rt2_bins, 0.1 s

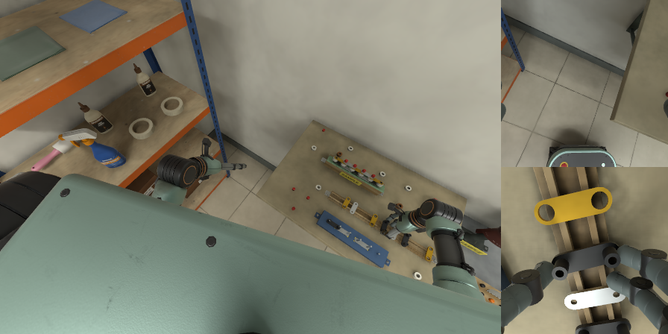R 401 -484 893, 0 0 -100, 87 -49 0, 45, tips 0 -32 145, 12 34 147, -12 26 146. L 393 204 1095, 60 -17 -78, -2 -98 20, 126, tips 0 75 145, 12 -74 147, -12 -74 147. Base. Camera 113 17 1687, 44 13 -89, 29 -96 0

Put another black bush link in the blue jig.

0 126 131 131 128 128 140 194 128 128 128 128 128 128 128 128 128 128 128 128 128 128 128 0 128 128 128 128 128 128 128 128 128 128 128 128
